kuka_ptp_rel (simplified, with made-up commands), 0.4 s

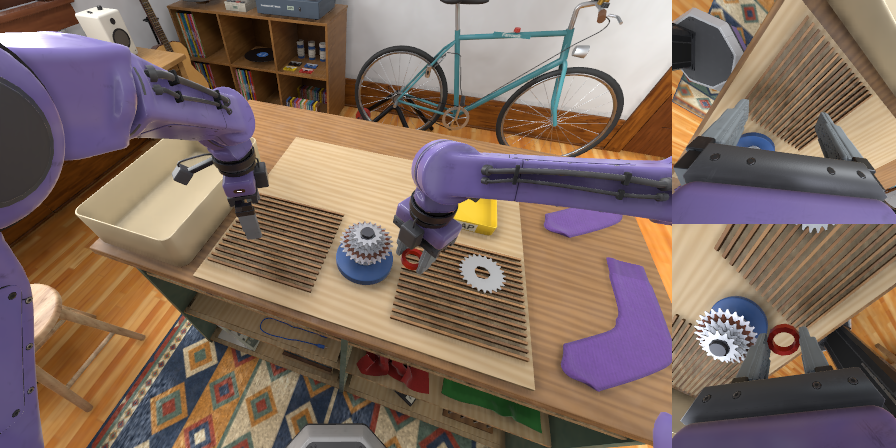R joints 123 44 61 117 -44 -91 -37, 435 -147 970, 1 0 -100, -79 -61 -1, 42. L joints 150 -11 4 94 27 -64 -58, 528 169 988, 0 0 -100, 98 20 0, 94. Torso joints 714. Base. Head 0 50. Camera 127 0 1432, 64 0 -76, 0 -100 0

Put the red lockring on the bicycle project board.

R: PTP_REL {A1 1.38, A2 7.01, A3 -10.48, A4 9.46, A5 -12.03, A6 8.02, A7 24.07}
R: GRIP(24.7)
L: PTP_REL {A1 0.04, A2 0.07, A3 -0.03, A4 -0.07, A5 0.02, A6 -0.15, A7 0.02}
SET_torso({t1 -1.0})
